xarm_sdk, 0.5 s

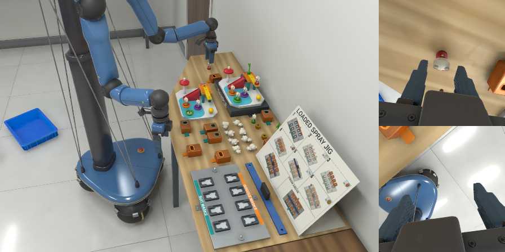R 388 -402 903, 0 0 -100, -5 -100 0, 94. L 487 410 867, 0 0 -100, 52 -86 0, 43. Base. Camera 680 -1437 1894, -13 75 -64, 98 18 1
right.set_servo_cartesian([387.6, -402.3, 902.9, 179.9, -0.1, -3.1])
right.set_gripper_position(850)
left.set_servo_cartesian([486.9, 410.3, 867.3, 179.9, 0.0, 31.1])
left.set_gripper_position(392)
base.move(0.0, 0.0, 0.0)

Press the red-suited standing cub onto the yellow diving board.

right.set_servo_cartesian([387.5, -402.4, 902.9, 179.9, -0.1, -3.1])
left.set_servo_cartesian([486.7, 410.1, 836.5, 179.9, 0.0, 31.1])
